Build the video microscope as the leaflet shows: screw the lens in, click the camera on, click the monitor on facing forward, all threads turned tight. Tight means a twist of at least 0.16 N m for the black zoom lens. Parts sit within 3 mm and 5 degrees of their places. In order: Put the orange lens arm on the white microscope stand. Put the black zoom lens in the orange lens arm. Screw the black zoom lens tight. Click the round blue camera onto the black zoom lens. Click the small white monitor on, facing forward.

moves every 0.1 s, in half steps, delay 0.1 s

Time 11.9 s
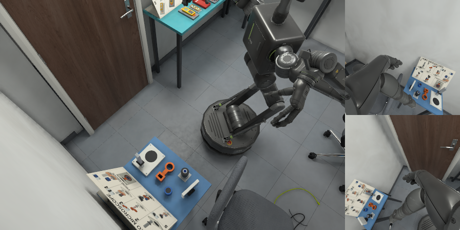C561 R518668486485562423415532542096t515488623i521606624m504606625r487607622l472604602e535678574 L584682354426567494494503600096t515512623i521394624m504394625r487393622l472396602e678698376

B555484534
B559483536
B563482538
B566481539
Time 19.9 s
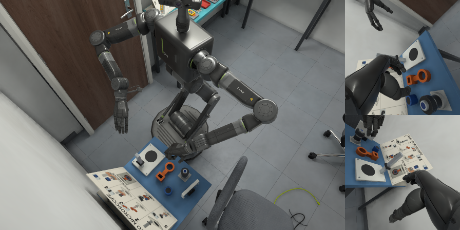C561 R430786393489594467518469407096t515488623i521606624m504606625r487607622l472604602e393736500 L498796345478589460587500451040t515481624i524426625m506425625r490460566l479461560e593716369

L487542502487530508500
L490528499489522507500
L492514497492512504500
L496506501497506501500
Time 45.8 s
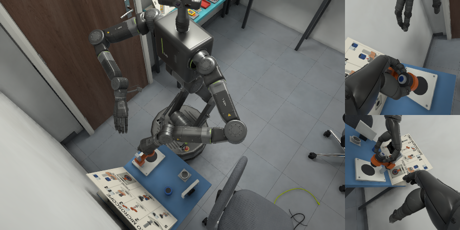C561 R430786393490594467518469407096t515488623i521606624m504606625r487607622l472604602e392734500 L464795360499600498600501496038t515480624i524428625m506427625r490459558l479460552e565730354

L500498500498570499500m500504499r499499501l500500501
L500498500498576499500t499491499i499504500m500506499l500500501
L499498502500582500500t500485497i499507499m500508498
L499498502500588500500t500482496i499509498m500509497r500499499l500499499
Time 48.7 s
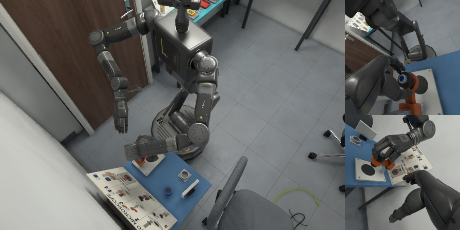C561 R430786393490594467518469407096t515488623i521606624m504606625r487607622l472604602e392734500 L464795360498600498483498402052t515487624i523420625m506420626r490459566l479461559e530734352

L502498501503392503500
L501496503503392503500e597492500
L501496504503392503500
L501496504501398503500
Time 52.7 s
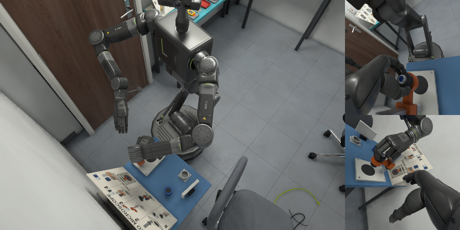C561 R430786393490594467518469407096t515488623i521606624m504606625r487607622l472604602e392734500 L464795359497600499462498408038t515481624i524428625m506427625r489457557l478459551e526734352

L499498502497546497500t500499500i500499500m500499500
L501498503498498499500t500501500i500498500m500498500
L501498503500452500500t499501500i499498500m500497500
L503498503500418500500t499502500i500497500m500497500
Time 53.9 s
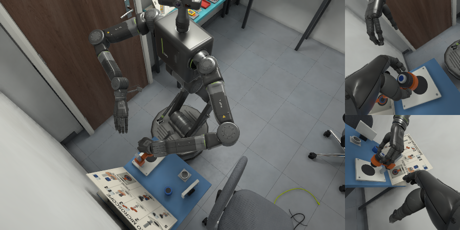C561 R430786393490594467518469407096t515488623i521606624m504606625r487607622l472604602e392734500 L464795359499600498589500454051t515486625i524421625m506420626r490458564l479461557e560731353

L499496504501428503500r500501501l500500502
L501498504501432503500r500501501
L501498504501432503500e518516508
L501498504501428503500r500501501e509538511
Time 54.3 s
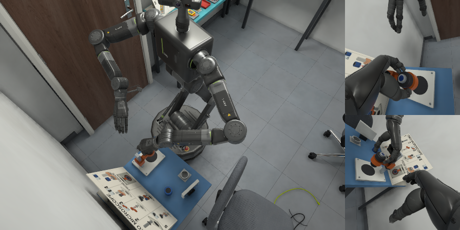C561 R430786393490594467518469407096t515488623i521606624m504606625r487607622l472604602e392734500 L464795360499600499600502504051t515486625i524421625m506420626r490459565l478461559e565731355

L499498504499426502500e498552512
L497496501499416502500
L499496502502400501500t500499500i500501501m500502500
L497496501501392503500t500495500i500505501m500505500
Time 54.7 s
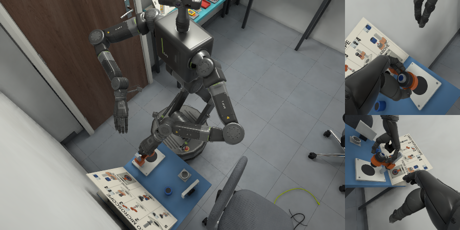C561 R430786393489594467518469407096t515488623i521606624m504606625r487607622l472604602e392734500 L464795360498600499578502563051t515486625i524421625m506420626r490460566l478461559e561742356

L499498502502390501500i500505500m500505500
L499498502500408500500t500495500i500506500m500505500
L501498504501432498500t500498499i500503499m500502499
L501498503499474497500t501487498i499508499m500506498r500500499l501500499
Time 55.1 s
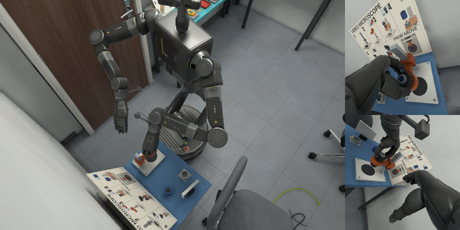C561 R429786393490594467518469407096t515488623i521606624m504606625r487607622l472604602e392734500 L464795359497600499522502598041t515482625i524427626m506426626r490460566l478461559e546754359

L501498503499520497500t502476494i498513497m500511496r500500497l501500497
L503498503499562497500t503472492i498515496m500514495
L503498503497592497500t502475493i499513497m500512496r500500497l501500497
L503498503497606497500t501477494m500511497r500500497
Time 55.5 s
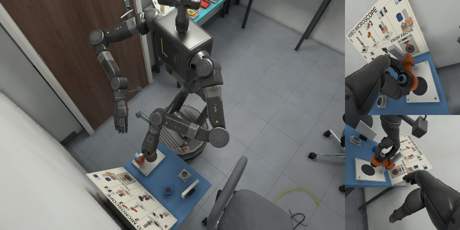C561 R430786393490594467518469407096t515488623i521606624m504606625r487607622l472604602e392734500 L464795360498600498557503582036t516479624i524428625m506427625r490460563l479461556e555748357

L501498503499608497500t500481496i499511498m500510498l501499498e570432493
L501498503500600500500t499485497i499510498m500508498r500500497l500500498e549432492
L501498503500586500500t499489498i499508499m500506499l500500498e527438490
L501498503500576500500t499492499i499506499m500504499r500499497l500500498e510450491
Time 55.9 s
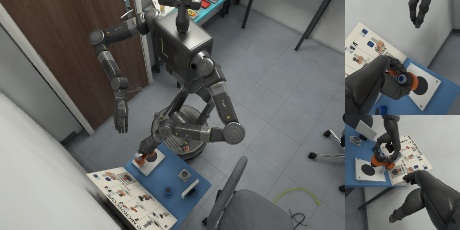C561 R430786393489594467518469407096t515488623i521606624m504606625r487607622l472604602e392734500 L464795360499600498597502524037t515479624i524428625m506427625r490460559l479461554e565735355

L501498503498570499500t499495499i499504499m500503499l500499498e494464492
L502498501498568499500t500496499l500499499
L502498501500568500500r500498500l500499500
L502500501500572500500t500491499i500506499m500505499
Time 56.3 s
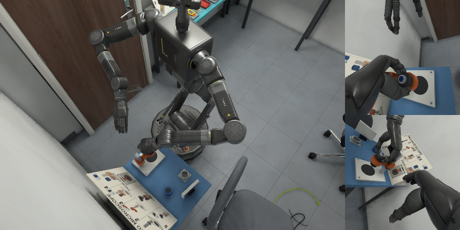C561 R430786393490594467518469407096t515488623i521606624m504606625r487607622l472604602e392734500 L464795360498600498596501473038t515481624i524428625m506427625r490459557l478460552e563730354

L501498503498580499500t500485498i499508499m500507499
L499498502498588499500t500480496i499511498m500510498r500499499l500499500
L499498502499598497500t500481496l500499499
L499498502499604497500t500486497i499509498m500508498e412510491
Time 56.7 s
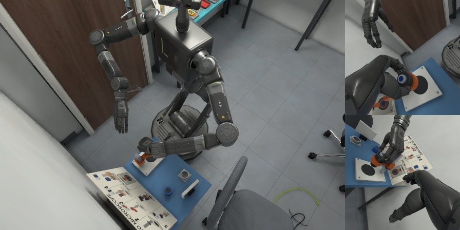C561 R430786393489594467518469407096t515488623i521606624m504606625r487607622l472604602e392734500 L464795359498600498561499421037t515479624i524428625m506427625r490457557l478459552e552734352

L499498504499608497500t500490498i499507499m500506499r499500499
L499498504499608497500t500493499i499505499m500504499
L499498504497610497500t500494499i499504499m500503499
L499498502497606497500t499495499i500503499m500502499e408494510
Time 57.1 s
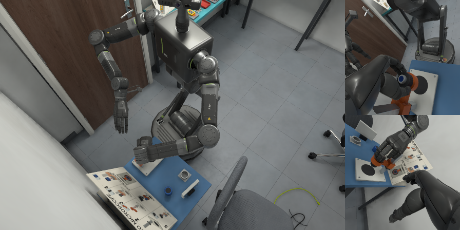C561 R430786393490594467518469407096t515488623i521606624m504606625r487607622l472604602e392734500 L464795359497600498485498401038t515481624i524428625m506427625r489457556l478458551e532736352

L499498502497588497500t500498500i500501500m500501500
L499496504499562497500t499500500i500499500m500499500
L499496504498534499500t500501500i500499500m500499500
L499498502498512499500t499501500i500498500m500498500
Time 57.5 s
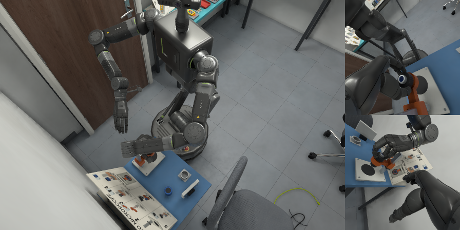C561 R430786393490594467518469407096t515488623i521606624m504606625r487607622l472604602e392734500 L464795359497600499441497419041t516482624i524426625m506426625r489457556l478458551e521735353

Lt499502500i500498500m500497500
Lt499505500i500494500m500494500r500501502l500501501
Lt500504500r501501504l500500503
Lt500502500m500497500l501502505
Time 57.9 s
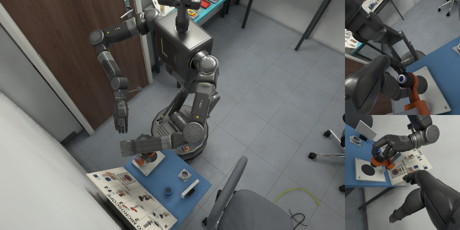C561 R430786393490594467518469407096t515488623i521606624m504606625r487607622l472604602e392734500 L464795359498600498440498420050t515486625i524421625m506420625r490458558l478459553e521735354

L501496503500496500500r500501506l501501503
L501498503500476500500l501502503
L501498503500454500500r500501504l501501503
L501498503501426503500r500500502e552504491
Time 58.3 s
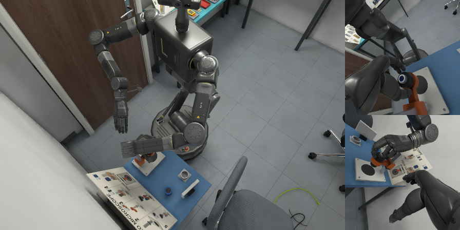C561 R429786393490594467518469407096t515488623i521606624m504606625r487607622l472604602e392734500 L464795359499600498455498411052t515486624i524420625m506420625r490460564l479461557e524735353

L501498503503404503500r500500502l500500502
L504498501503394503500
L501496503501390503500e599494496
L501496503501390503500
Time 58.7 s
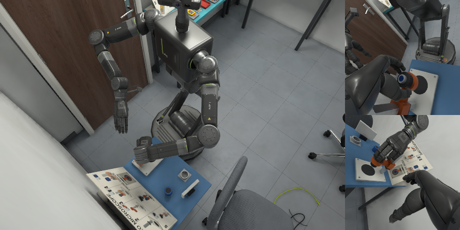C561 R430786393490594467518469407096t515488623i521606624m504606625r487607622l472604602e392734500 L464795359499600498528498404052t515486625i524420625m506420625r490460566l479461559e542735351

L501498504503392503500
L501498504503404503500
L499496502501412504500
L499498502501418503500e551476507
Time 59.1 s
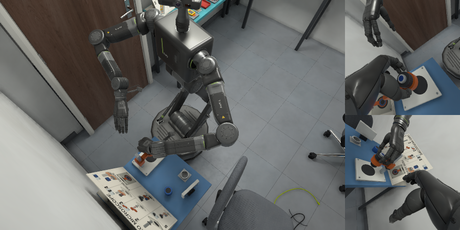C561 R430786393490594467518469407096t515488623i521606624m504606625r487607622l472604602e392734500 L464795359499600498585500448052t515486625i524420625m506420625r490459566l479461559e559732353

L501498504501424503500
L501496504501430503500
L500498506501430503500e520514509
L501500504502428501500e515538512
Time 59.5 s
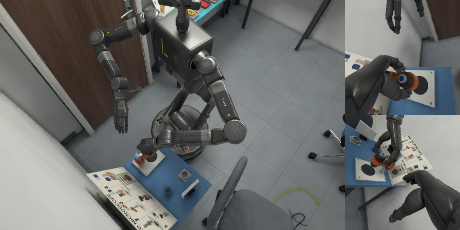C561 R430786393490594467518469407096t515488623i521606624m504606625r487607622l472604602e392734500 L464795360498600498600502500052t515486625i524420625m506420625r490459566l479461559e565731354

L499498504501426503500e504550512
L499498502499418502500e488556511
L500496500500404500500
L499496502502396501500t500495500i500505500m500505500
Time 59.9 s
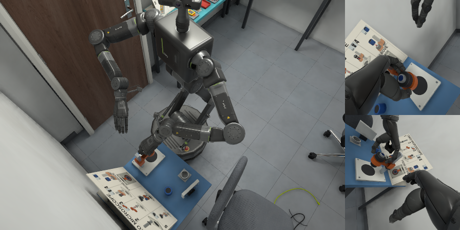C561 R430786393489594467518469407096t515488623i521606624m504606625r487607622l472604602e392734500 L464795360498600499581502558052t515486625i524420625m506420625r490459566l479461559e562742357

L497498501501392503500
L499498502500400500500t500495500i500505500m500505500
L501498503501422498500t500496500i500504500m500504500
L501498503501460498500t501490498i499505499m500505498r500500499
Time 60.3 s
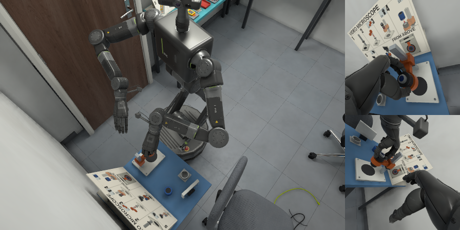C561 R430786393490594467518469407096t515488623i521606624m504606625r487607622l472604602e392734500 L464795359497600499524502597041t515482625i524426625m506426625r490459566l479461559e546755359

L501498504499508497500t502475494i498512498m500511497r500500497l501499498
L501498503499550497500t504464488i498517496m499517494
L504498501499584497500t503469490i499515496m499515495r500500497l501500497e575444484
L503498503497602497500t502473492i499514497m500514496r500500497l500500498
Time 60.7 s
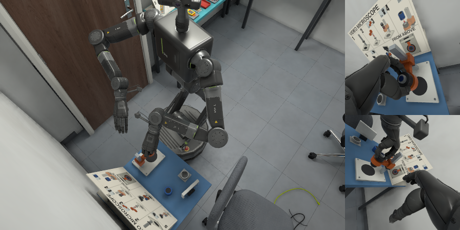C561 R430786393490594467518469407096t515488623i521606624m504606625r487607622l472604602e392734500 L464795360498600499552502586036t516479624i524428625m505427625r490459563l479460557e554750358

L501498503496608499500t501479495i499511498m500511497r500500497l500500498
L501500503498604499500t499484497i499509499m500508498r500500497l500500498e557434494
L501498503500588500500t499489498i499506499m500506499r500500497l500499498e530436492
L501498503501578498500t499492499i499505499m501505499l500499498e510444489
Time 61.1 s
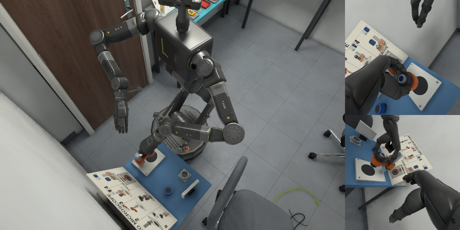C561 R430786393489594467518469407096t515488623i521606624m504606625r487607622l472604602e392734500 L464795360498600498594502535037t515479624i524427626m506427625r490460560l479460555e564740356

L501500503500574500500t499494499i499504499m501504499r500499497l500499498
L502500501500570500500t500495499i499503499m500503499r500499499e490478492
L502498501498570499500t500496499r500499500
L500498500498572499500t500493499i500504500m500505499l500500501
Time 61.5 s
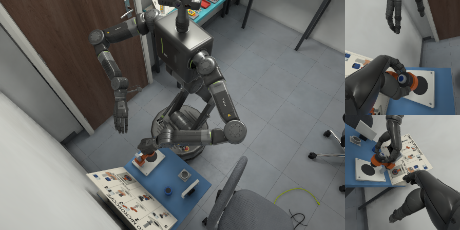C561 R430786393490594467518469407096t515488623i521606624m504606625r487607622l472604602e392734500 L464795359498600498598501482039t515480624i524427625m506426625r490459558l478459552e565731354

L499498502498580499500t499488498i499507499m500507498
L499498502499586497500t500481496i499511498m500510497r499499499l501500500
L499498502499594497500l500499499
L499498502499604497500t499483496i499509498r500499498l500499498
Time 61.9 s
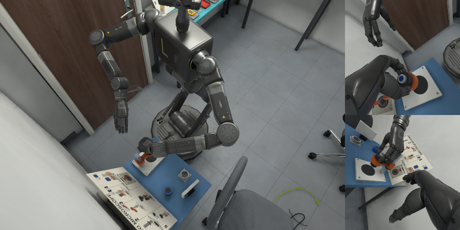C561 R430786393489594467518469407096t515488623i521606624m504606625r487607622l472604602e392734500 L464795359498600498564499423037t515479624i524427625m506427625r490458558l478459552e553735352

L499498504499608497500t499485497m500508498e398512494
L499498504499610497500t499486497i499508498
L499498504499610497500t499487498i499507499
L499498504497608497500t499489498i499506499m500506499e404496509
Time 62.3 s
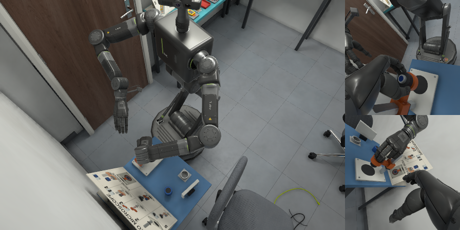C561 R430786393490594467518469407096t515488623i521606624m504606625r487607622l472604602e392734500 L464795359497600498490498401037t515480624i524428625m506427625r490457556l478458551e533737352

L499498504497592497500t500495500i500502500m500502500
L499496504499568497500t500499500i500499500m500499500
L501498504501524498500t500501500i500499500m500499500
L501498504501478498500t499501500i500498500m500498500
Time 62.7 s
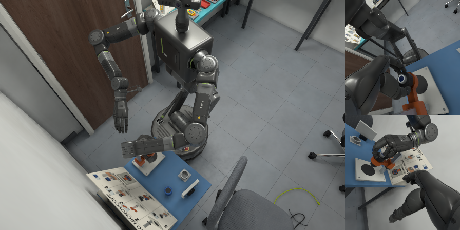C561 R429786393490594467518469407096t515488623i521606624m504606625r487607622l472604602e392734500 L464795359497600499446497416041t515482625i524426625m506426625r490457556l478458551e522736353

L501498503500440500500t499502500i500498500m500497500e539500492
L501498503502414501500t500504500i500495500m500495500r500500501
L501496503501404503500r500502503l500500503
L501496503501400503500r500502506l501502505
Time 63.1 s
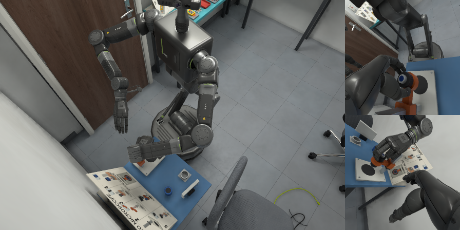C561 R430786393490594467518469407096t515488623i521606624m504606625r487607622l472604602e392734500 L464796360498600498499498400049t515485625i524422625m506421625r490458557l478458552e534737352

L501496503503400503500r500501504l500501503e592490498
L501496503503398503500i499499500l501502504
L499496502503398503500r500500502l501501504
L499496502501400503500l501501503
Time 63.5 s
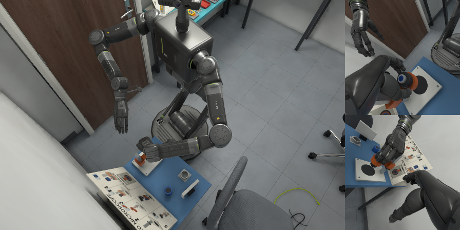C561 R430786393490594467518469407096t515488623i521606624m504606625r487607622l472604602e392734500 L464796359499600498561499421050t515486625i524421625m506421625r490459562l479460557e549735352

L501496504501410503500r500500502l500500502
L501496504501422504500r500500502
L501498504501428503500r500500502
L499498504501428503500e528516512
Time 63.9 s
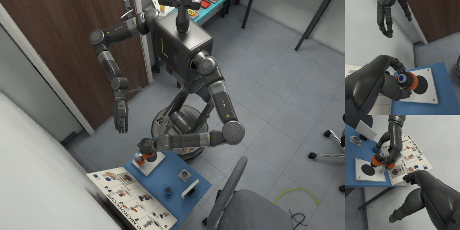C561 R430786393490594467518469407096t515488623i521606624m504606625r487607622l472604602e392734500 L464795359499600498598501480051t515486625i523420625m506421625r490459565l479461559e564731354

L499498504501428503500r500500501e518538515
L501498504502424501500t500495500i500504500m500505500e507554517
L499496502502414501500i500505500
L500496500501410503500t500495500i500505500m500505500e475556510
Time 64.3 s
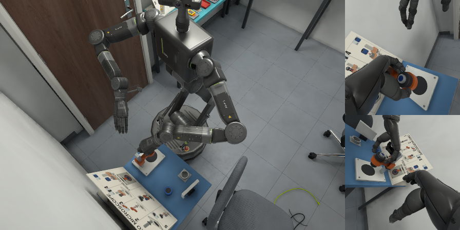C561 R430786393489594467518469407096t515488623i521606624m504606625r487607622l472604602e392734500 L464796360499600499593502537044t515483625i523424625m506424625r490459566l479461559e566741357

L497496501499426502500t500499500i500501500m500501500
L499498502500452500500t501488498i500506499m500506498r500500499l500500499
L501498503498494499500t503470491i499514497m499515495r500500497l500500497
L501500503498532499500t505456482i498521494m499522492l501500497
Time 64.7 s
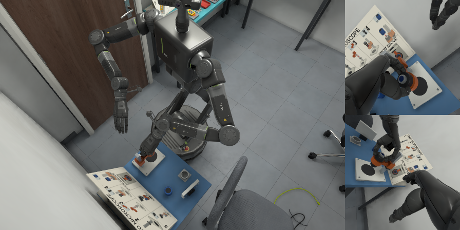C561 R430786393490594467518469407096t515488623i521606624m504606625r487607622l472604602e392734500 L464795360497600499576503565037t515479624i524427625m506427625r490459564l478461558e562747358

L501498503499562497500t505456481i498521494m499521492r500500497
L501498503499578497500t505456480i498523493m500523491r500500497l501499498
L499498502499580497500l500500498
L499498502498578499500t504456481r500500497l500500498e505466491
